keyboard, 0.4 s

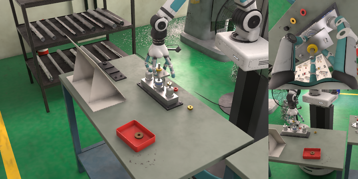R 102 707 1294, 0 100 0, -86 0 -51, 57, tips 0 -38 147, 89 -29 145, 21 28 146, -21 28 145, -90 -29 145. Base. Camera 857, -2 54 84, 100 3 0

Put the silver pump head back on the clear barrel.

> f4 x15 middle 1 1 1 ring -1 0 1
